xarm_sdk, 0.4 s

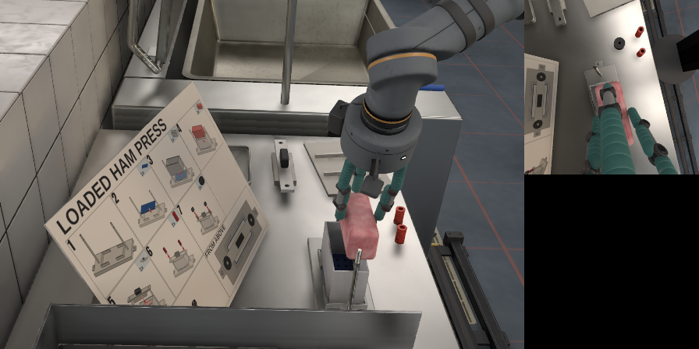R 602 126 163, -2 -35 -94, -87 -46 18, 54. Base. Camera 801 899 706, -5 -84 -54, -100 3 5
arm.set_servo_cartesian([602.0, 125.6, 162.8, 168.9, -17.1, -59.0])
arm.set_gripper_position(359)
base.move(0.0, 0.0, 0.0)

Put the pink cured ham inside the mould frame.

arm.set_servo_cartesian([614.7, 126.3, 158.1, 169.6, -17.3, -59.1])
arm.set_gripper_position(336)
base.move(0.0, -0.1, 0.0)
